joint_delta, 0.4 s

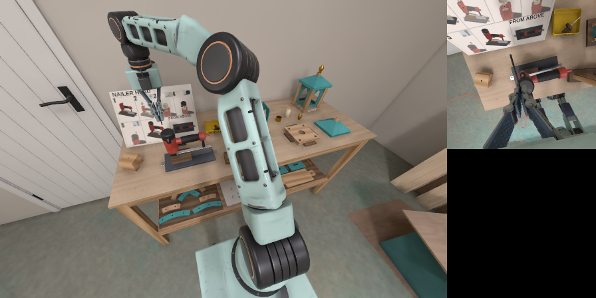R joints 2 39 46 60 -26 91 -145, 566 208 274, -1 1 -100, 2 -100 -1, 3. Torso joints 282. Base. Camera -3 111 619, 66 -20 -72, -30 -96 0

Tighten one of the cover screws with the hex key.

R489527489461484505486497 B500500500
